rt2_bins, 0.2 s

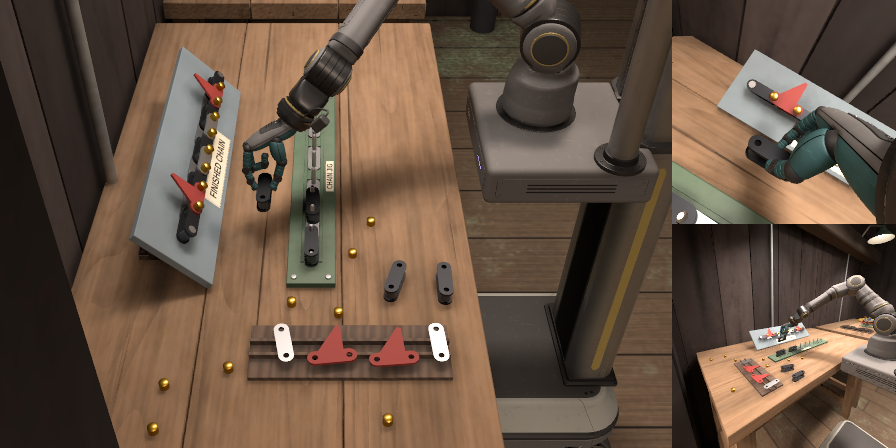R 564 242 96, 1 34 -94, 100 -2 1, 10, tips 13 23 104, 13 54 105, 6 38 53. Base. Camera 448 1321 984, 0 -74 -67, -100 0 0

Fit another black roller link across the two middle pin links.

0 113 100 128 128 128 128 255 128 128 128 128 128 128 128 128 128 128 128 128
